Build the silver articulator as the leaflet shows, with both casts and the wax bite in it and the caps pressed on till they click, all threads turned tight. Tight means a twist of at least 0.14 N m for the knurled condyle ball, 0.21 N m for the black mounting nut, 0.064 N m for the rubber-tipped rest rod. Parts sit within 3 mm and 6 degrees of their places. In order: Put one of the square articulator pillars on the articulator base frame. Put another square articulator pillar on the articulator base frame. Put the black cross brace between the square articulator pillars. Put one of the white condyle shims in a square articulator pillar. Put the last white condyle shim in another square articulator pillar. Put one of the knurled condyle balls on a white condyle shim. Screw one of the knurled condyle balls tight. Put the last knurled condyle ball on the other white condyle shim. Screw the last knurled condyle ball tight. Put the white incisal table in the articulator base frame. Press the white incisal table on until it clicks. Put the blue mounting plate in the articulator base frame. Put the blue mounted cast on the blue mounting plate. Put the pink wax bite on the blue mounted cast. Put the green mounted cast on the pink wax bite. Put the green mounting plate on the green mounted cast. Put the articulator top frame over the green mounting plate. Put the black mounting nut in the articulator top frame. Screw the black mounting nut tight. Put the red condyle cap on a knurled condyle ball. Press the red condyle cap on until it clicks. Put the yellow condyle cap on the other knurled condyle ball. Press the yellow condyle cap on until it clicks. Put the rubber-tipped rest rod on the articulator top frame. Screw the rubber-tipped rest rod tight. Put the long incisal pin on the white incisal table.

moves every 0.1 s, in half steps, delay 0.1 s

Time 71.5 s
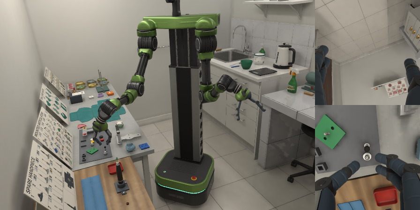C523 R400708590502600502598498519026t500478646i512521647m488521646e450649672 L621669581524579443595469497126t500575645i512426647m488426647e578678684

hold
hold
R500502503
hold
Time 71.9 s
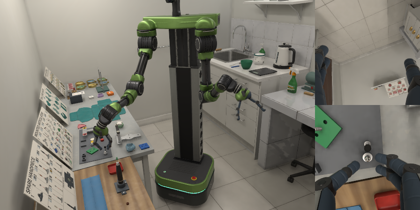C523 R400711589502600501598498520026t500478646i512521647m488521646e450648671 L621669581524579443595469497126t500575645i512426647m488426647e578678684

hold
R499506501
R497518500
R497536500
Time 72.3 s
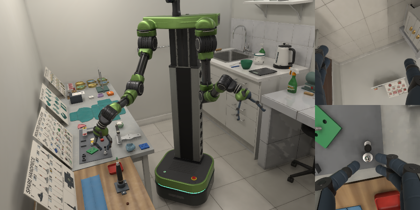C523 R400713589502600501598498520026t500478646i512521647m488521646e450648671 L621669581524579443595469497126t500575645i512426647m488426647e578678684

R500550500
R501544501
R501528501
R500512503499500501500
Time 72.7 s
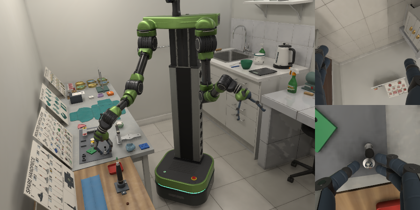C523 R400720588502600501598498520026t500478646i512521647m488521646e449645669 L621669581524579443595469497126t500575645i512426647m488426647e578678684

hold
hold
hold
Rt500506500i500495500m500495500
hold
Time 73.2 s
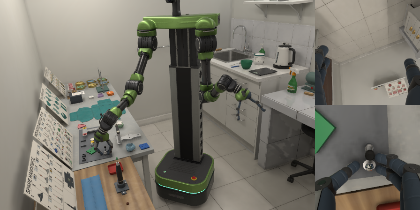C523 R400721588501600500598499520026t500478646i512521647m488521646e449646670 L621669581524579443595469497126t500575645i512426647m488426647e578678684

Rt500506500i500495500
Rt500506500i500495500m500495500
Rt500506500i500495500m500495500
Rt500501500i500499500m500498500
